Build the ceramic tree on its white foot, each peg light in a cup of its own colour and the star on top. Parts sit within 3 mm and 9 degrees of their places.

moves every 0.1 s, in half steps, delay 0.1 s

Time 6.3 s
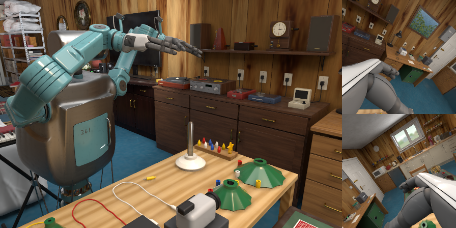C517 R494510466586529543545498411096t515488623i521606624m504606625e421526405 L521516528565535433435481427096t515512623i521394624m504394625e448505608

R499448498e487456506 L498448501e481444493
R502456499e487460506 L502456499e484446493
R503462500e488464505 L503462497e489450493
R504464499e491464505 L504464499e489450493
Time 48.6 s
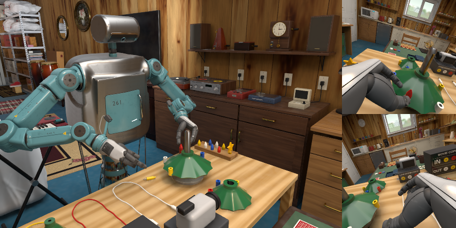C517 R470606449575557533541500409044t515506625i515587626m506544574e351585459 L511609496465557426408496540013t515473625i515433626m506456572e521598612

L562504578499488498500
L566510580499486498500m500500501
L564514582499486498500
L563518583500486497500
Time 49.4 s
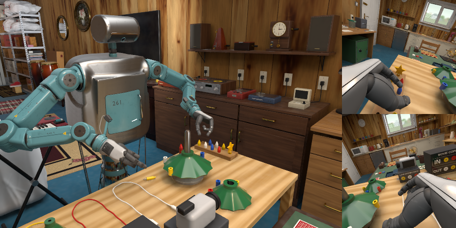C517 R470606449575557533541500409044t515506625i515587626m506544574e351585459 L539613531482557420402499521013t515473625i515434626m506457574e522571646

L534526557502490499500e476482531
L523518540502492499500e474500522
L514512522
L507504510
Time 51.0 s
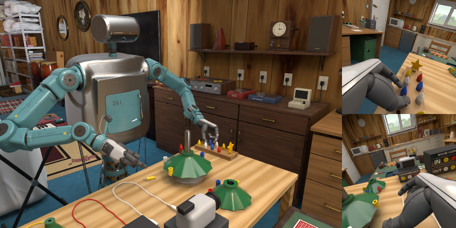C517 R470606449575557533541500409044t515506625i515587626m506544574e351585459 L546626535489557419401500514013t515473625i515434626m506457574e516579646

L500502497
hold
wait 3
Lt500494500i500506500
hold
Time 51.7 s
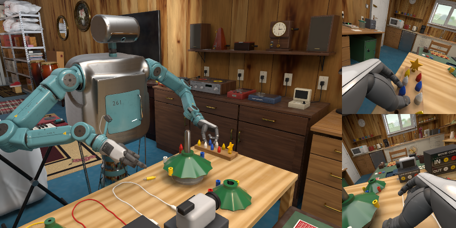C517 R470606449575557533541500409044t515506625i515587626m506544574e351585459 L546626534489558419401500514013t515473625i515434626m506457574e516580645

Li501506500
Lt500495500i501507500
Lt500495500i501506500
Lt500497499i500504499
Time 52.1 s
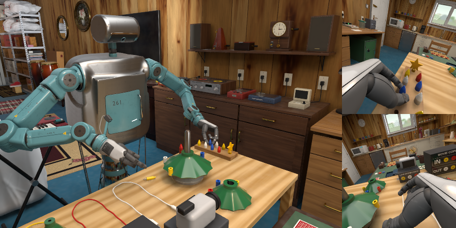C517 R470606449575557533541500409044t515506625i515587626m506544574e351585459 L546626534489558419401500514004t515467625i516440626m506456574e516580645

Lt500492497i501508496m500500497
Lt501487495i502513494
L500494500m500500497
L500480500t501486496i502513496m500500497
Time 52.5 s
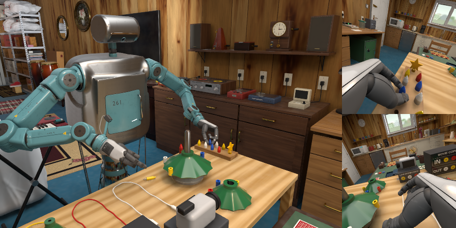C517 R470606449575557533541500409044t515506625i515587626m506544574e351585459 L546626534489558419401500514003t515467624i516442625m506456572e516580645

L498462494m500500497
L496448485m500500497e528470494
L492446463
L486450435t502487496m500500497
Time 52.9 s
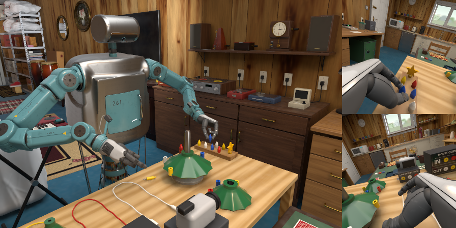C517 R470606449575557533541500409044t515506625i515587626m506544574e351585459 L545619533489558419401500514002t515466624i516441626m506456569e519576645

L479458413
L474464407
L469468406m500500497
L466472405e506556395
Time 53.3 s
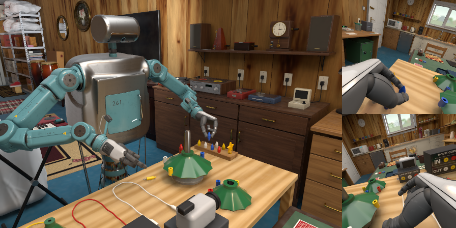C517 R470606449575557533540500409044t515506625i515587626m506544574e351585459 L541608513489558419401500514002t515466624i516441626m507456566e523587631

L466476405e503546392
L467476407m500499498e498538391
L469486416
L475502431
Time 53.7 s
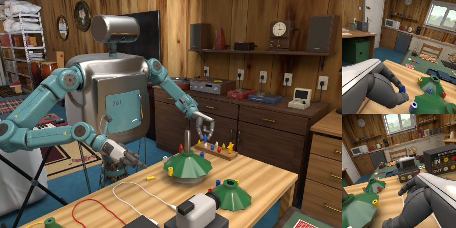C517 R470606449575557533540500409044t515506625i515587626m506544574e351585459 L533603493489558419401500514003t515466624i516441626m507455563e523597608

L483516455500502500500
L491524479
L499520496
hold
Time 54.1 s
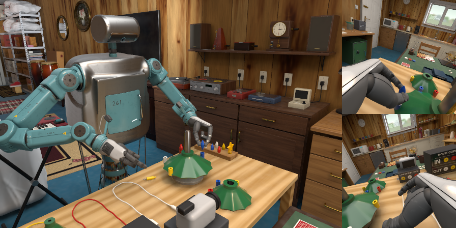C517 R470606449575557533541500409044t515506625i515587626m506544574e351585459 L530606485488558419401500515003t515466624i516441626m507455563e520601596

hold
L500500500
hold
L499502498
L499506498
L499510498
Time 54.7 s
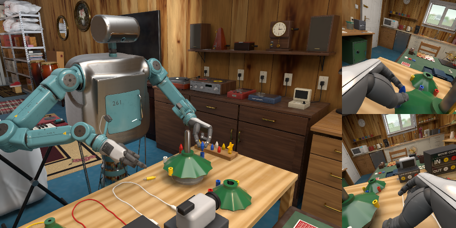C517 R470606449575557533541500409044t515506625i515587626m506544574e351585459 L530608485488558419401500515003t515466624i516441626m507455563e519602597

L499510498
L500508500
L500510500
L500510500
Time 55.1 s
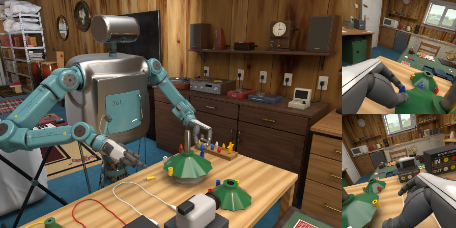C517 R470606449575557533541500409044t515506625i515587626m506544574e351585459 L530610485488558419401500515003t515466624i516441626m507455563e519602597

L498510501
L498510501
L500510500
L500506500
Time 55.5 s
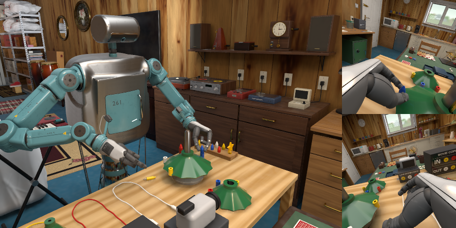C517 R470606449575557533541500409044t515506625i515587626m506544574e351585459 L530612485488558419401500515003t515466624i516441626m507455563e518603598

Le504496502
hold
hold
hold
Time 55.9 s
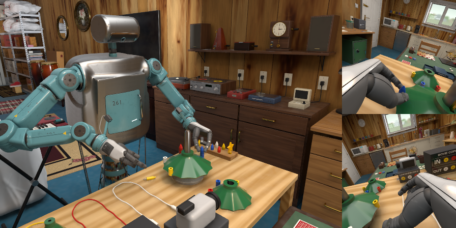C517 R470606449575557533541500409044t515506625i515587626m506544574e351585459 L530613485488558419401500515003t515466624i516441626m507455563e518603598

Lt501493498i501507498
Lt501500500i500501500
Lt500501500i500499500
Lt500502500i500499500
Lt500502500i500498500
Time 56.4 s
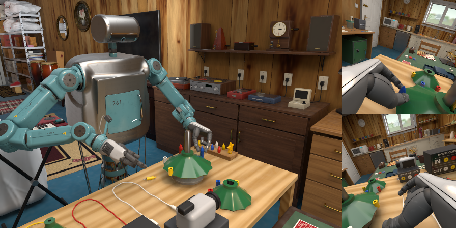C517 R470606449575557533541500409044t515506625i515587626m506544574e351585459 L530612485488558419401500515005t515468625i516440626m507455563e518603598

Lt500502500i500497500
Lt500505500i500494500m500501504
Lt500504500
Lm500501508
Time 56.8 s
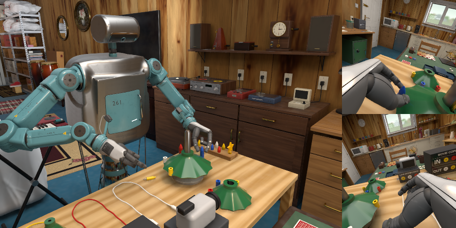C517 R470606449575557533541500409044t515506625i515587626m506544574e351585459 L530612485488558419401500515011t515471625i516436626m507456565e518603598

Lm500500505
Lm500500504
Lm500500502
L502498506m500500502
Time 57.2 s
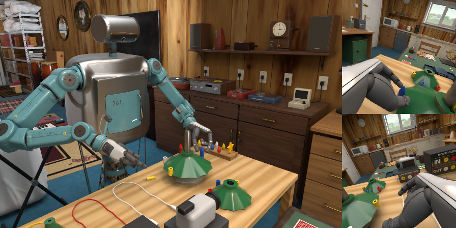C517 R470606449575557533541500409044t515506625i515587626m506544574e351585459 L530612485488558419401500515013t515473625i516433626m507456571e518603598

L504490515m499500502
L505482526m499500502
L507476540m500500502
L515480556
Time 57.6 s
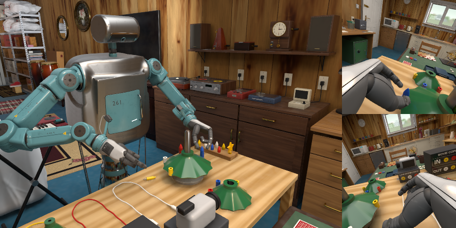C517 R470606449575557533541500409044t515506625i515587626m506544574e351585459 L531610489488558419401500515013t515473625i516433626m506456573e519602601

L528494574m500500501e518468580
L537508582e516458594
L541514584498498501500e511450597
L544516585
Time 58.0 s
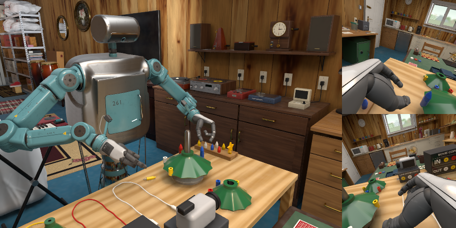C517 R470606449575557533541500409044t515506625i515587626m506544574e351585459 L537609505488558419401500514013t515473625i516433626m506456574e522595617

L544520585
L544524585
L543526583
L539524578e496434558
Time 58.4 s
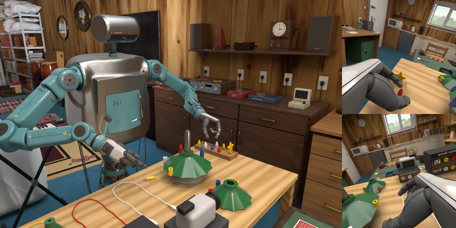C517 R470606449575557533541500409044t515506625i515587626m506544574e351585459 L547614523488557419401499514013t515473625i516433626m506456574e523582636

L535524566e495446544
L526522551e493464528
L518516534e493480518
L510508520e496490511
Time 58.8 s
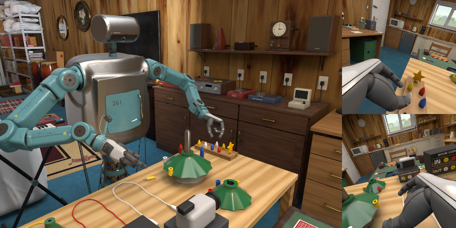C517 R470606449575557533541500409044t515506625i515587626m506544574e351585459 L553618536488557419401499514013t515473625i516433626m506456574e521571646

Le498496504
hold
hold
hold
L501506492
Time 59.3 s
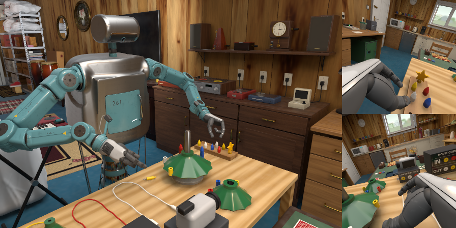C517 R470606449575557533541500409044t515506625i515587626m506544574e351585459 L554619538488557419401500514013t515473625i516433626m506456574e521570647

L500514480
L498520471
L496522468
L494522469
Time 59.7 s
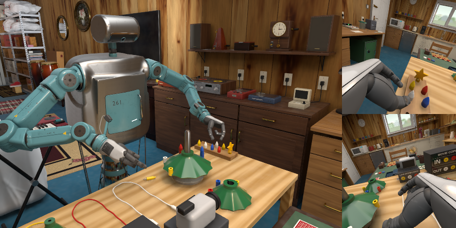C517 R470606449575557533541500409044t515506625i515587626m506544574e351585459 L554621535488557419401499514013t515473625i516433626m506456574e520575644

L496518475
L498512481
L499510486
L498506491
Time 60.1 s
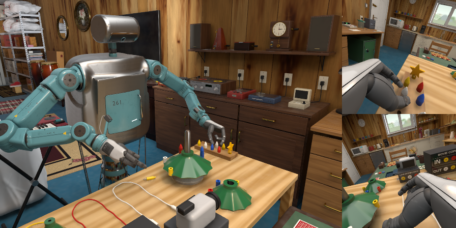C517 R470606449575557533541500409044t515506625i515587626m506544574e351585459 L553625529488557419401499514013t515473625i516433626m506456574e520582640

hold
hold
hold
Lt500494500i500507500
hold
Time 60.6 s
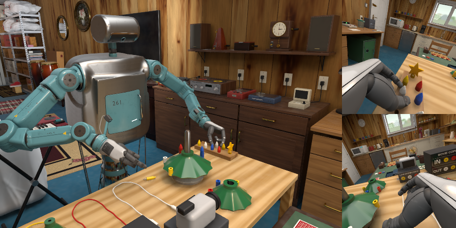C517 R470606449575557533541500409044t515506625i515587626m506544574e351585459 L553626528488557419401500514013t515473625i516433626m506456574e520583639

Li500508500
Lt500495500i501508500
Lt500499499i501505499
Lt500494498i501507497m500500499
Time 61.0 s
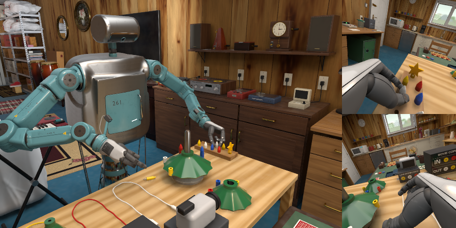C517 R470606449575557533541500409044t515506625i515587626m506544574e351585459 L553626528488557419401500514005t515468625i516441627m506456574e520583639

Lt501489496i502511495m500500497
Lt502485495i502513495
L500492500m500500497
L500478500t501487496m500500497
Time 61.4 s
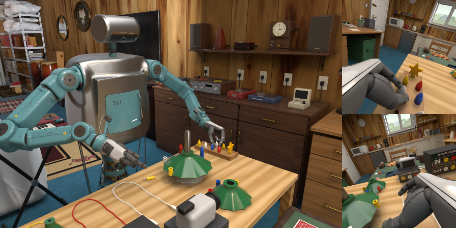C517 R470606449575557533541500409044t515506625i515587626m506544574e351585459 L553626528488557419401499514002t515467624i516442626m506456572e520583639

L496460495m500500497
L492446489m500500497
L478436474e523480490
L462434456500502500500m500500497e522500473
